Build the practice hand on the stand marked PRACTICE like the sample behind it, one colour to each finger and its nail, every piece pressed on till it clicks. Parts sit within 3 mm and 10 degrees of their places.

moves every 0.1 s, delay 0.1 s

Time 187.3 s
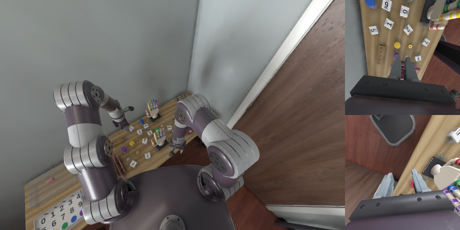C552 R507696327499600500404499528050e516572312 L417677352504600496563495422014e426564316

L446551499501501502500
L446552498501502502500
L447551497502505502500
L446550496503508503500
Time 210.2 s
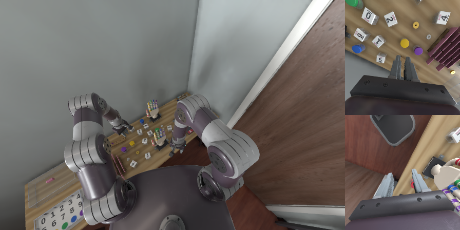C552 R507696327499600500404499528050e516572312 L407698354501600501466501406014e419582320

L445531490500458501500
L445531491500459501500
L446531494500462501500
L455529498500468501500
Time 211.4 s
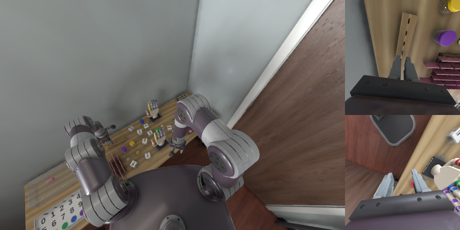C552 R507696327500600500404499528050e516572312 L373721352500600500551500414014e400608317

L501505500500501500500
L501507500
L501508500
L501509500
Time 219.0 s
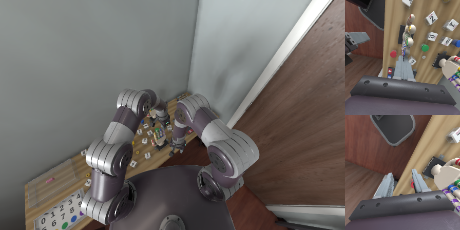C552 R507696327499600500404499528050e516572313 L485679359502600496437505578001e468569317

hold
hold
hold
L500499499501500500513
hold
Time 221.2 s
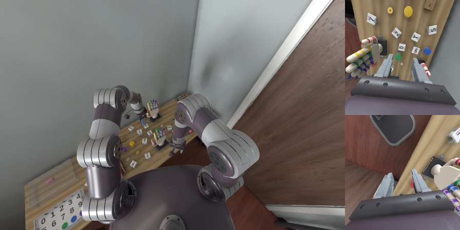C552 R507696327499600500404499528050e516572312 L442681372501600499443501582050e444574323

hold
L499501499
hold
hold
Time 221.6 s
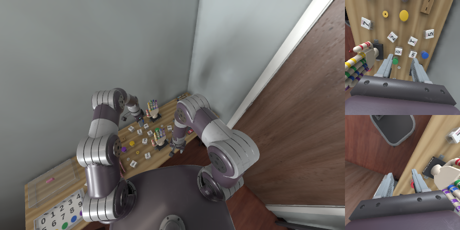C552 R507696327499600500404499528050e516572312 L439684372500600499443501582050e442575324

hold
hold
hold
hold
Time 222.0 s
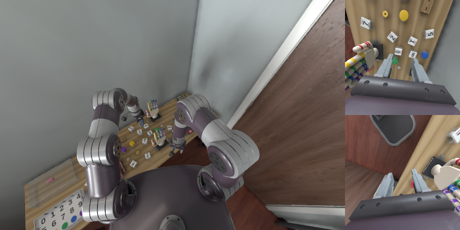C552 R507696327499600500404499528050e516572312 L439684372500600500443500582050e443575324

L500499499
hold
hold
hold
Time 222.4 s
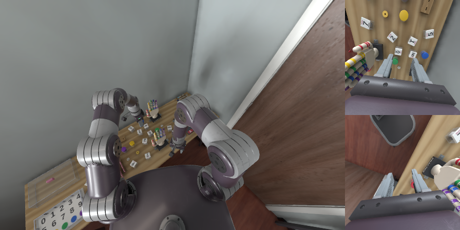C552 R507696327499600500404499528050e516572312 L439684372500600500443500582050e442575324

done
